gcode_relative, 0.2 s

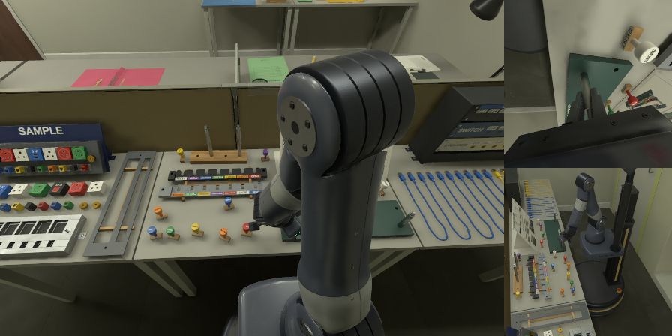R 331 -3 71, 24 -45 -86, 89 46 1, 15. Head -3 50. Camera 17 150 717, 64 -3 -77, -5 -100 0

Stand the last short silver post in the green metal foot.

G91 G1 X-0.3 Y0.0 Z-0.1 A0.0 B0.0 C0.0 S37.9
